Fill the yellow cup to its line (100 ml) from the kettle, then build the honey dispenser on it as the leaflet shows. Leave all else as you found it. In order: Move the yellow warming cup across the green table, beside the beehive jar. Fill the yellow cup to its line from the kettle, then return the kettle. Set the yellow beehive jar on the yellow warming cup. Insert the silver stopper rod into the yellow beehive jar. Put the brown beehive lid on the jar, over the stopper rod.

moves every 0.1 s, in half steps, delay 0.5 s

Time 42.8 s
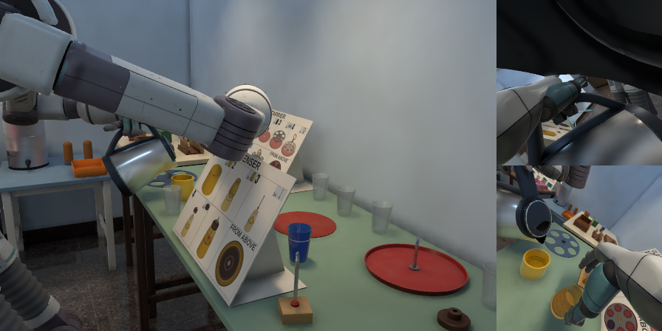C515 R483596618497600506457493590102t521497653i530619655m506619655e492542482 L410581596509581442513557581000t586384598i532448584m507446574e305555631

hold
hold
hold
hold
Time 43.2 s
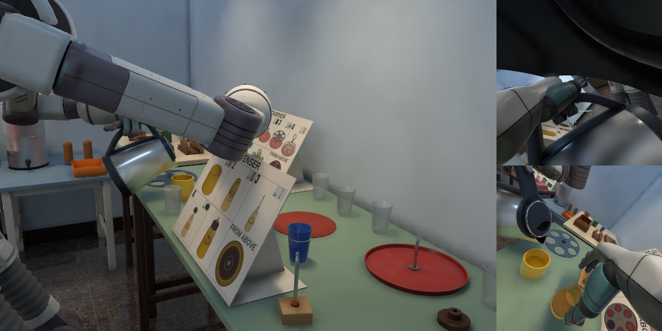C515 R483596618497600506457493590102t521497653i530619655m506619655e492542482 L410581597509581441512557581000t586384598i532448584m508446574e305555631

hold
hold
hold
hold
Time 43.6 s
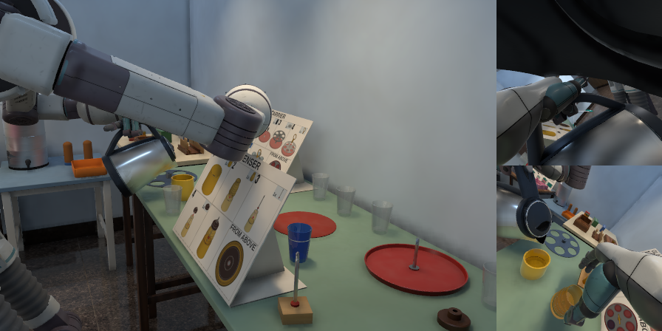C515 R483596618497600506457493590102t521497653i530619655m506619655e492542482 L410581596509581441513557581000t586384598i532448584m508446574e305555631

hold
hold
hold
L500492500503502502500
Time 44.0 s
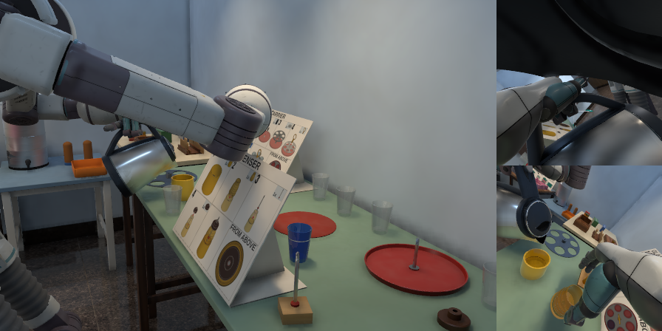C515 R483596618497600506457493590102t521497653i530619655m506619655e492542482 L410581596509581441512557581000t586384598i532448584m508446574e305555631

L501490498502502504500
L501490498499502504500
L501492498499504504500
L500492500i501498495m500497496
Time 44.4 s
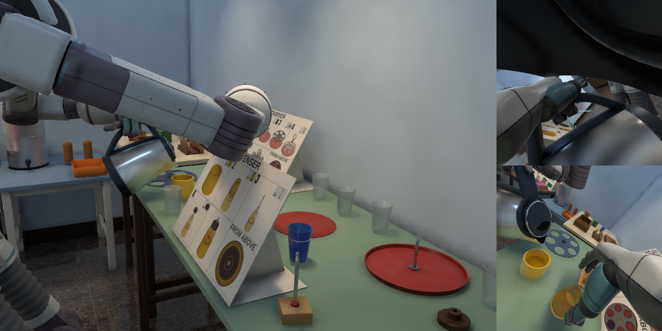C515 R483596618497600506457493590102t521497653i530619655m506619655e492542482 L410581596509581441512557581000t586384598i532448584m508446574e305555631

L500490500500502503500e506492509
L501490498499502504500e506492509
L503492500499502504500e510492510
L503492500501502506500e510492510
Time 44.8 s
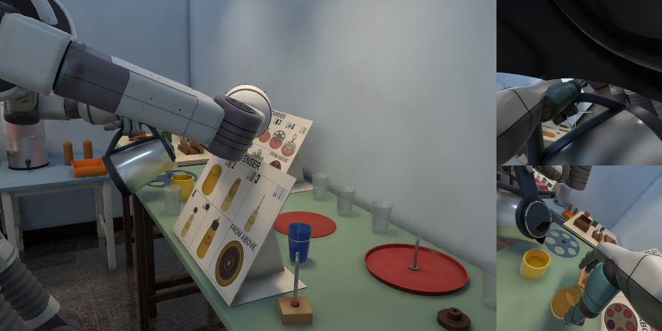C515 R483596618497600506457493590102t521497653i530619655m506619655e492542482 L410581596507580440513559580000t586384598i532448583m508446574e306554631

L500492500501504506500e507492510
L500492500500504503500m500497496e507492510
L503490500500502503500e507490510
L503492500499502504500e507490510
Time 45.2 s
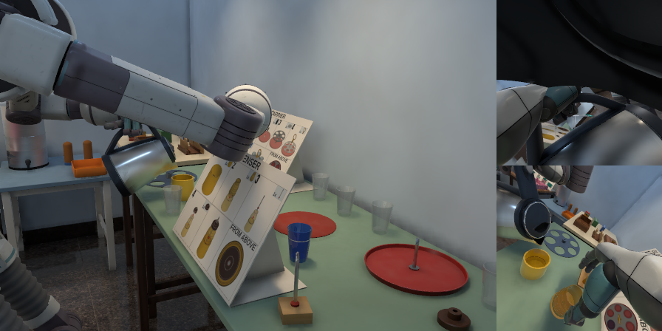C515 R483596618496600506457493590102t521497653i530619655m506619655e492543482 L410580596505578437514562578000t586384598i532449583m508446574e308554632

Li500498495e510492510
L500494500499504504500e508492509
L501492498e510492510
Lm500497496e506490509
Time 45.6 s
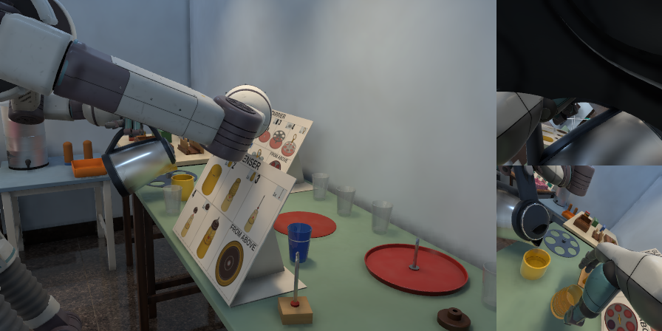C515 R483596618496600506457493590102t521497653i530619655m506619655e492543482 L410580595502576435514564576000t586384598i532449583m508446574e310554634

hold
hold
Li501498495
hold
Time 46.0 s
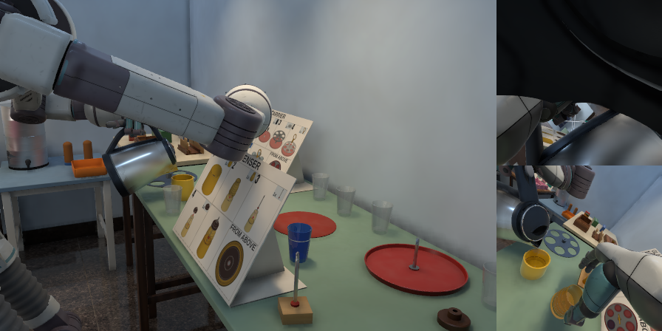C515 R483596618497600506457493590102t521497653i530619655m506619655e492542482 L411580595499574433514567573000t586384598i531449583m508446573e311554634

hold
hold
hold
hold
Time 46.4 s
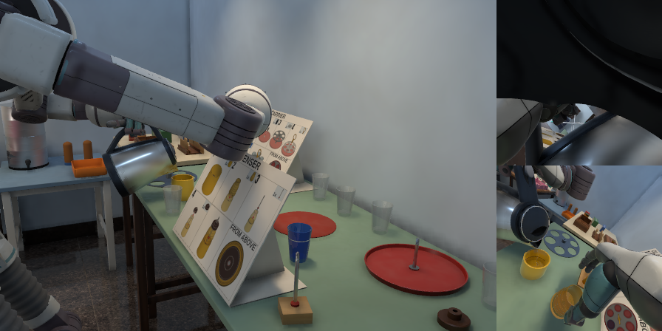C515 R483596618497600506457493590102t521497653i530619655m506619655e492542482 L411580595499574432514567573000t586384598i531449583m508446573e312554635

hold
hold
hold
hold
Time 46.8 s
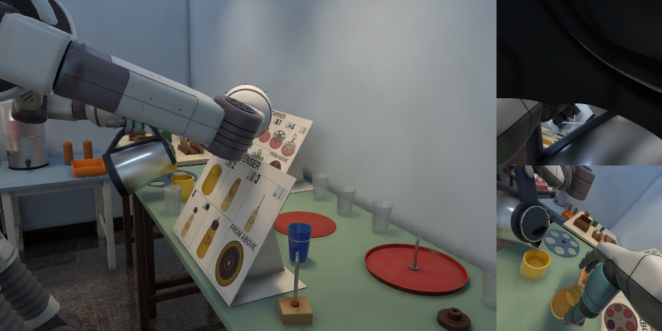C515 R483596618497600506457493590102t521497653i530619655m506619655e492542482 L411580595499574432514567573000t586384598i532449583m508446573e312554635

L500492503503500502500
hold
L502490501504500505500
hold
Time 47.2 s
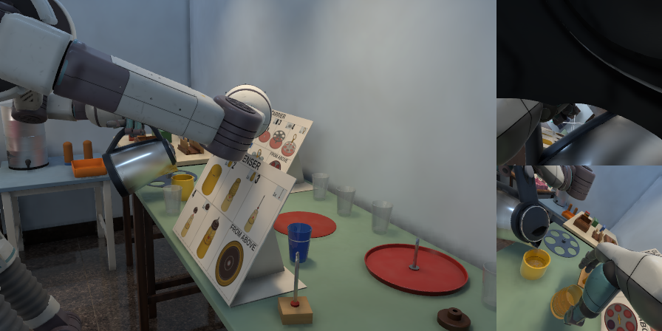C515 R483596618497600506457493590102t521497653i530619655m506619655e492542482 L411580595499574432514567573000t586384598i532449583m508446573e312554635

hold
L502492501503502502500
Lm500497495
L502490501503500502500
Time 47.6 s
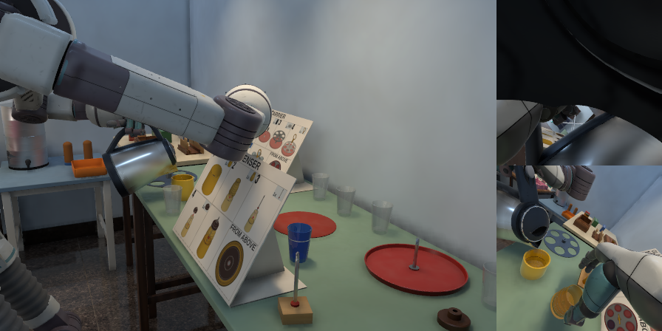C515 R483596618497600506457493590102t521497653i530619655m506619655e492542482 L411580595498573432514567572000t586384598i532449583m508446573e312554635

hold
hold
Li501498495
hold
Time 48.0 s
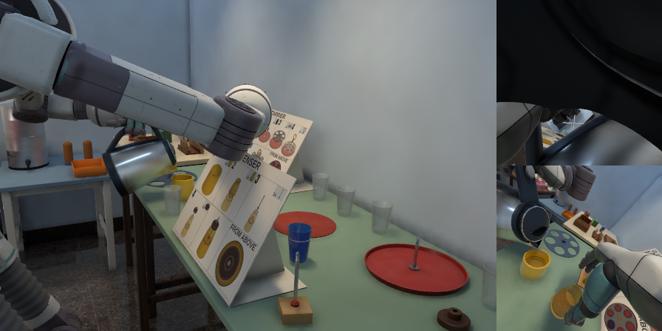C515 R483596618497600506457493590102t521497653i530619655m506619655e492542482 L411579595497573432513568572000t586384598i532449583m508446573e313553636

hold
hold
hold
hold
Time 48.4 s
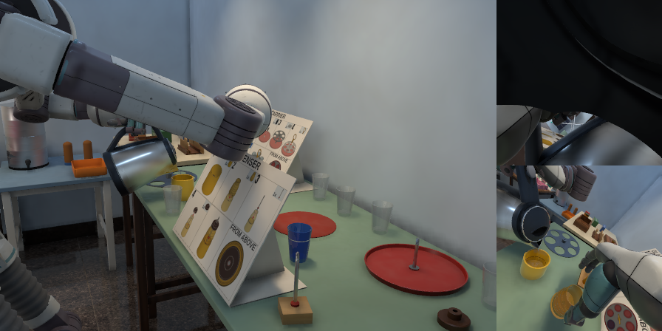C515 R483596618497600506457493590102t521497653i530619655m506619655e492542482 L411579595497573432513568572000t586384598i532449583m508447573e313553636

hold
hold
hold
hold
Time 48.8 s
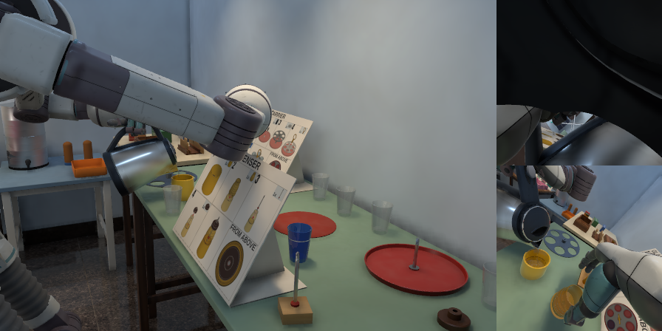C515 R483596618497600506457493590102t521497653i530619655m506619655e492542482 L411579595497573432513568572000t586384598i532449583m508447573e313553636

hold
L502492501504500505500
L502490501
L503490502
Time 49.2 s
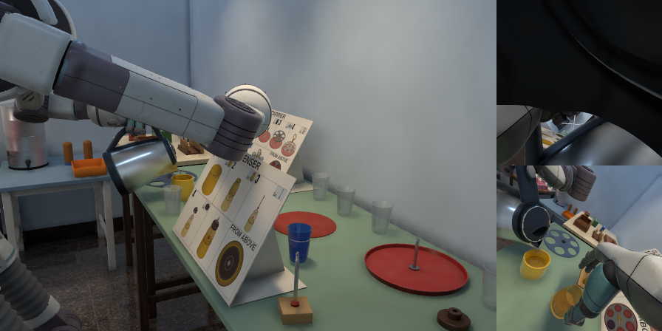C515 R483596618497600506457493590102t521497653i530619655m506619655e492542482 L411579595497573432513568572000t586384598i532449583m508447573e313553636

L502490501503500502500
L502490501
L502490501504500505500e504490508
Le504490508
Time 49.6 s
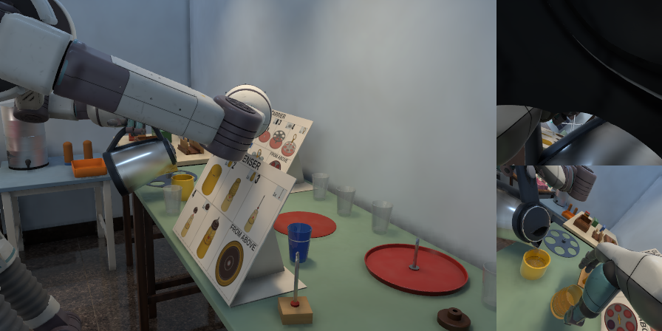C515 R483596618497600506457493590102t521497653i530619655m506619655e492542482 L411579595496573431513568572000t586384598i532449583m508447573e313553636

L502492501e502490507
Le501492506
Le501492506
Le501492506
